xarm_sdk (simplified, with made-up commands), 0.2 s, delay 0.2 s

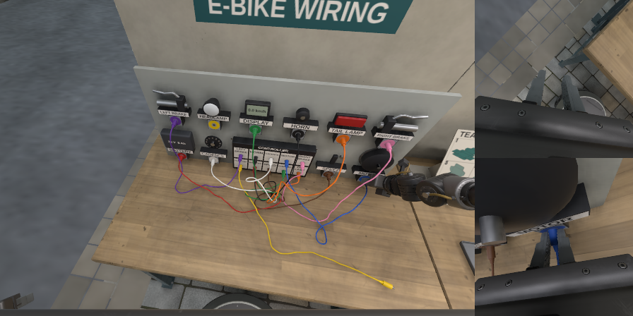R 590 -523 859, 60 8 -79, -16 -96 -22, 13. L 178 550 944, 40 17 -90, 39 -92 0, 28. Base. Head 0 52. Camera 126 -1 1595, 62 0 -78, 0 -100 0
right.set_servo_cartesian([590.2, -522.5, 859.3, -164.6, -34.6, -18.4])
right.set_gripper_position(103)
left.set_servo_cartesian([177.7, 550.0, 944.2, 179.9, -25.4, 23.1])
left.set_gripper_position(214)
base.move(0.0, 0.0, 0.0)
head.move(0.0, 51.5)

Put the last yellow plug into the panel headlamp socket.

right.set_servo_cartesian([574.9, -518.1, 864.4, -164.4, -34.6, -18.3])
right.set_gripper_position(219)
left.set_servo_cartesian([177.6, 550.4, 943.9, 179.9, -25.4, 23.1])
head.move(0.0, 51.7)
